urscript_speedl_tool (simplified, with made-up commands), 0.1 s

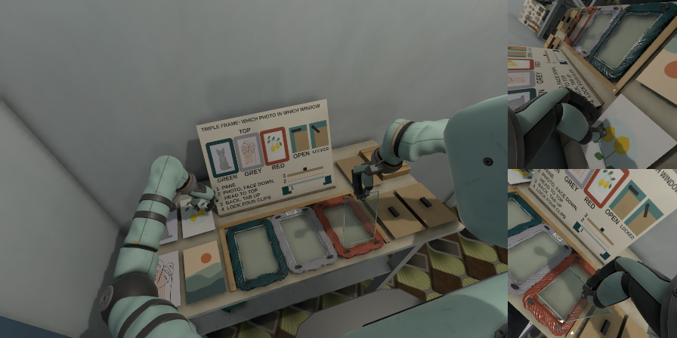R 251 515 387, 2 92 -39, -29 38 88, 0, tips 13 33 104, 18 42 105, 3 42 104. L -202 602 431, -26 96 3, -93 -24 -29, 21, tips 12 -22 104, 18 -56 106, 4 -57 105. Base. Camera 659, -5 71 70, 100 7 0

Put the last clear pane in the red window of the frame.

right: speedl(in_tool([0.046, -0.002, 0.024, 0.01, -0.34, 0.01]), a=5)
right: rq_move(255)
right: set_thumb([0.000, 0.000, 0.000])
right: set_index([0.000, 0.000, 0.000])
right: set_middle([0.000, 0.000, 0.000])
left: speedl(in_tool([0.000, 0.000, 0.000, 0.00, 0.00, 0.00]), a=5)
left: rq_move(187)
left: set_thumb([0.000, 0.000, 0.000])
left: set_index([0.000, 0.000, 0.000])
left: set_middle([0.000, 0.000, 0.000])
set_base([0.000, 0.000, 0.00])
